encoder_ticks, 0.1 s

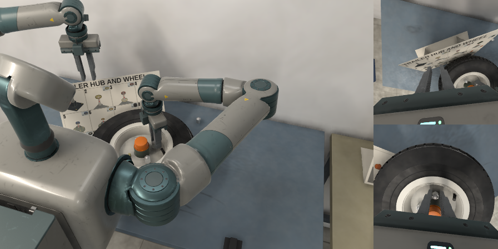R joints 90 28 -97 125 -95 85 -36, 459 -78 159, 0 0 -100, -73 -68 0, 25. L joints 105 44 -92 110 -77 95 -94, 560 220 322, 0 0 -100, 34 -94 0, 27. Torso joints 746. Base. Camera -279 -412 1086, 67 20 -72, 29 -96 1
3066,2369,948,3472,972,3013,1641,25,3247,2546,1005,3296,1173,3126,982,27,746,0,0,2048

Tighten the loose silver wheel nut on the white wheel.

3083,2360,931,3464,978,2997,1222,25,3248,2546,1006,3295,1174,3127,982,27,745,0,0,2048
